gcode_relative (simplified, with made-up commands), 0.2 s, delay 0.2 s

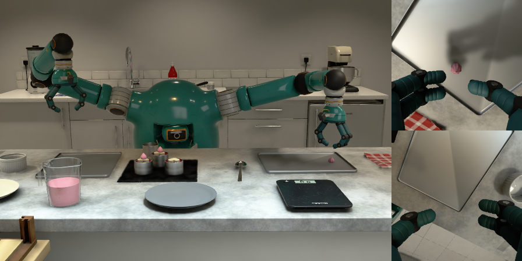R 398 -362 191, 1 1 -100, 57 -82 0, 55, tips 0 -36 135, 12 36 135, -12 36 135. L 447 574 60, 1 0 -100, -76 -65 -1, 27, tips 0 23 130, 12 -21 131, -12 -21 130. Base. Camera 2003 127 448, -98 -2 -21, -2 100 -1

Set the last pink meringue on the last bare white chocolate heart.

T2 G91 G1 X-0.2 Y0.0 Z-3.8 A0.0 B0.0 C0.0 S26.8
